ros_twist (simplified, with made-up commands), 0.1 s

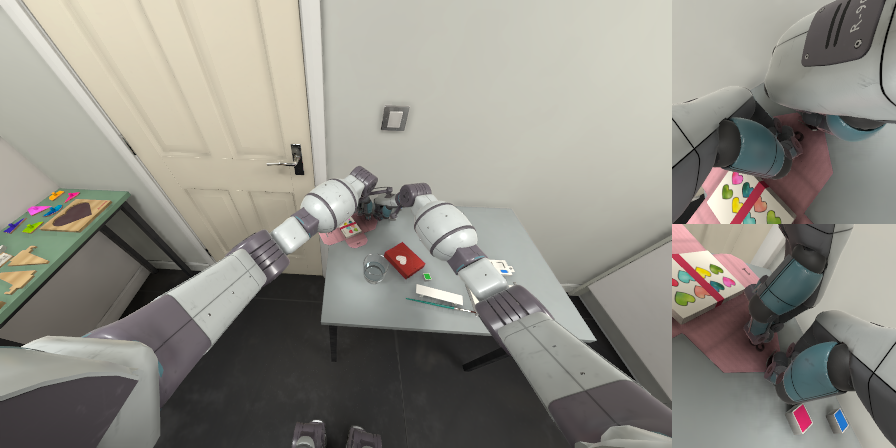R 830 -124 800, 10 -10 -99, 73 68 1, 0, tips 47 78 127, 30 53 79, 7 50 80. L 788 -31 802, -35 -6 -93, -93 -11 36, 0, tips 46 -80 125, 28 -55 79, 8 -50 80. Base. Camera 112 9 1539, 66 8 -75, 12 -99 0

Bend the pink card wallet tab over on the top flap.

right_twist: {linear: {x: -0.009, y: 0.012, z: -0.006}, angular: {x: 0.00, y: 0.00, z: 0.00}}
right_gripper: {position: 0.000}
right_thumb: {thumb_x: -0.004, thumb_y: 0.009, thumb_z: -0.009}
right_index: {index_x: 0.000, index_y: 0.000, index_z: 0.000}
right_middle: {middle_x: 0.000, middle_y: 0.000, middle_z: 0.000}
left_twist: {linear: {x: 0.000, y: 0.000, z: 0.000}, angular: {x: 0.00, y: 0.00, z: 0.00}}
left_gripper: {position: 0.000}
left_thumb: {thumb_x: 0.000, thumb_y: 0.000, thumb_z: 0.000}
left_index: {index_x: 0.000, index_y: 0.000, index_z: 0.000}
left_middle: {middle_x: 0.000, middle_y: 0.000, middle_z: 0.000}
cmd_vel: {linear: {x: 0.000, y: 0.000}, angular: {z: 0.00}}
